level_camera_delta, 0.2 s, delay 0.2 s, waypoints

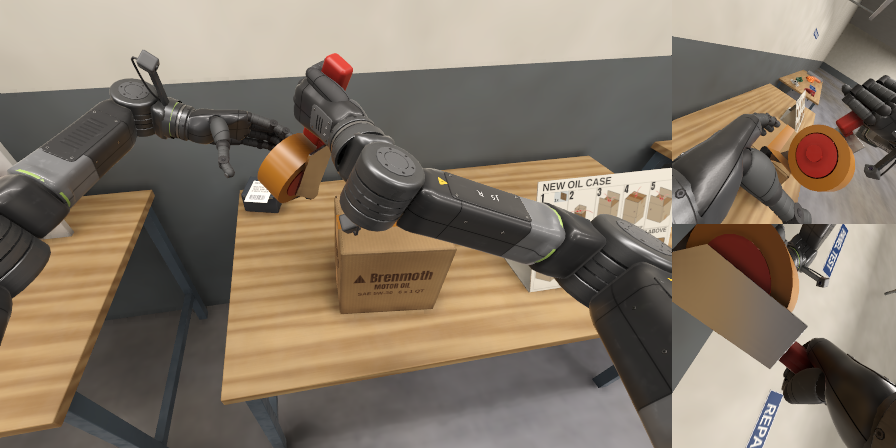R 4 174 475, 30 -7 95, -94 -20 28, 0, tips 13 61 107, 21 40 77, 6 40 66, -9 35 63, -20 33 61. L -126 289 476, 70 42 -58, -64 0 -77, 96, tips 15 23 117, 21 -116 118, 4 -117 119, -13 -117 115, -28 -114 95. Base. Head 0 43. Camera 1483, 0 69 72, 100 0 0

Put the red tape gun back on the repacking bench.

R498500500498501501500t505525479i498491498m500502493r500502492l500502495 L498500500500500500500t500500500i500500500m500500500r500499499l500500500 B505485496 E499500
